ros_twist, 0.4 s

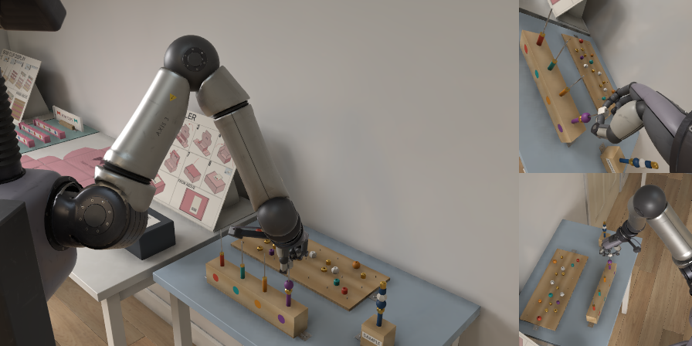R 276 -428 142, 3 -1 -100, 97 -22 3, 7, tips 15 24 90, 15 50 92, 6 37 59, -8 34 53. Base. Camera -625 -527 764, 90 16 -41, 17 -99 -1

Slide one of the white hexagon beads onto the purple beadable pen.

twist: {linear: {x: 0.000, y: 0.001, z: -0.071}, angular: {x: 0.00, y: 0.00, z: 0.00}}
gripper: {position: 0.006}
thumb: {thumb_x: 0.000, thumb_y: 0.000, thumb_z: 0.000}
index: {index_x: 0.000, index_y: 0.000, index_z: 0.000}
middle: {middle_x: 0.000, middle_y: 0.000, middle_z: 0.000}
ring: {ring_x: 0.000, ring_y: 0.000, ring_z: 0.000}
cmd_vel: {linear: {x: 0.000, y: 0.000}, angular: {z: 0.000}}
